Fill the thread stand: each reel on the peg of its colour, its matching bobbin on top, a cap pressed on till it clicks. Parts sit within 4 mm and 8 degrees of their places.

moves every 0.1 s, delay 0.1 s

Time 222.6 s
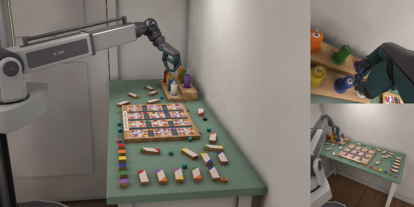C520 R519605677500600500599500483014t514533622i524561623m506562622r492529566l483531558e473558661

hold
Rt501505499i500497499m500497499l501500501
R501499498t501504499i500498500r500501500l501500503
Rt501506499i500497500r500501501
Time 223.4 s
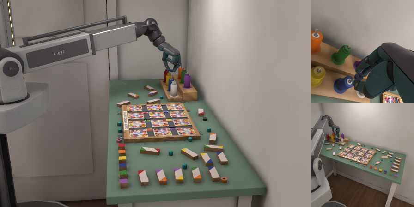C520 R520605676500600500599500483013t515533622i524560622m506562622r492530567l483531560e473558661

R501502498t500503499i499499500r500500502l500501504
R501506498m500499500r500500502l500501504
R501509498t501502499i501500500r499500503l500501504
R501509499r499500503l500500504
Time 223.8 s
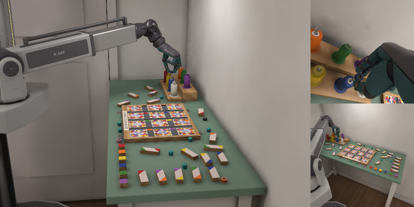C520 R520608676500600500599500483015t514532622i523560622m506562623r492530571l482531563e473560661

R500509499
R500509499i499500500r500500502l501501503
R501509499t500502500l501501502
R501509499
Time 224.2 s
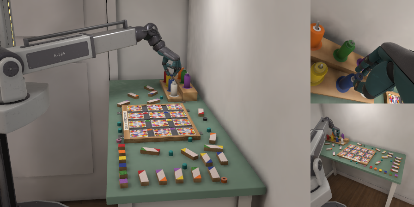C520 R520611676500600500599500483015t515532622i524561623m506562623r491530574l482531566e473563661

R500508499t500505499i500498500m500497499r500500499
R500507499r500500497l501500499
R501504499
R501502499t500504499m500498499r500500497
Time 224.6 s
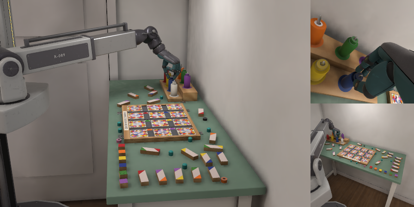C520 R520615676500600500599500483014t515532622i524561623m506562623r492530573l482531566e473567661

Rt500503499
Rr500500499
Rt500502499i500499500m500499500r500500501l500500502
Rt500501500r500500501l500500501
Rt500501500i500501500m500500501r500500499l500500499
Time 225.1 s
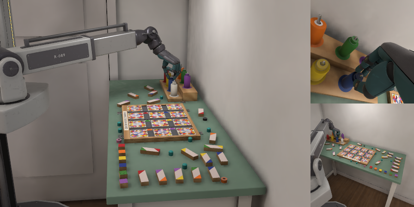C520 R520615676500600500599500483015t515532622i524560622m506562623r492530573l482531566e473567661

Rt500499500m500501500r500500499l500500499
hold
Rt500499500i500501500m500501499
Rt500498500i500502500m500502499
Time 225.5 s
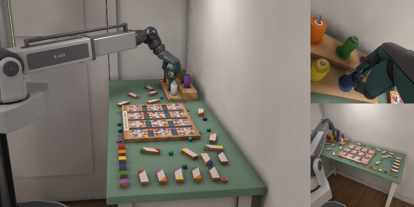C520 R520615676500600500599500483017t515531622i524561623m506563623r492530573l482531565e473567661

Rt500495500i500506500m500505500
Ri500507500m500506500r500500502l500501502
Rm500504501r500501503
Rl500501502
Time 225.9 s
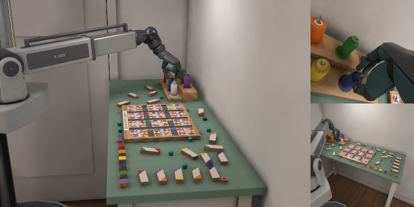C520 R520615676500600500599500483026t515527622i524567623m506568623r492530574l482532566e473567661

Rr499501503l500501504
hold
Rl500500503
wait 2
R501488498
R501478495
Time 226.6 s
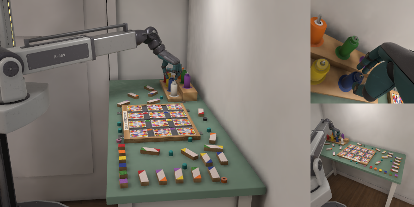C520 R520615676500600500599500483028t515526622i524569623m506569623r491532578l482532570e473567661

R503477480500504500500
R506481462500508500500
R508489452500509500500
R508497448500510500500
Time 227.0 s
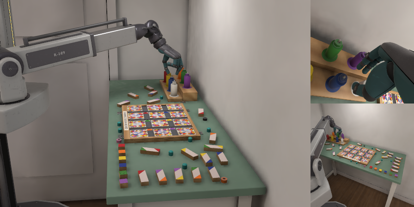C520 R521605665500600500597500475028t515526622i524569623m506569623r491532578l482532570e474558650

R508502446500511500500
R508504446500511500500
R508505447499511500500
R508505447499511500500
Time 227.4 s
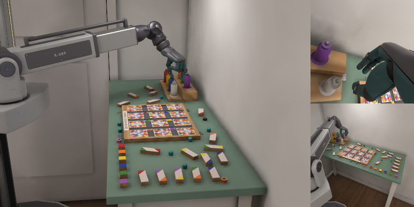C520 R525606641500600501592500460028t515526622i524569623m506569623r491532578l481532570e477560634

R508505446500512500500
R508504447500511500500
R508504447499511500500
R508505446499511500500
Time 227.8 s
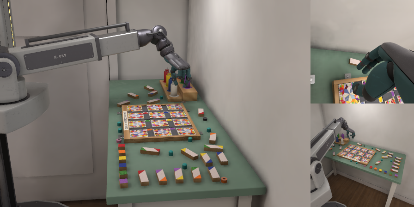C520 R528608618500600501583500445028t515526622i524569623m506569623r491532578l481532570e481562617

R508505447500511500500
R508505446500511500500
R508505447499511500500
R508505447499511500500
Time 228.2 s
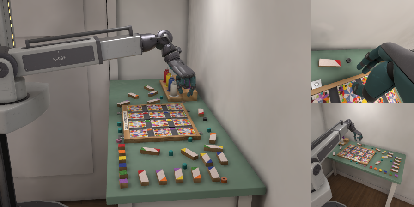C520 R531610597500600501574501433028t515526622i524569623m506569623r491532578l481532570e484563605

R508505447499511500500
R508504447499511500500
R508504446500511500500
R507505447500511500500
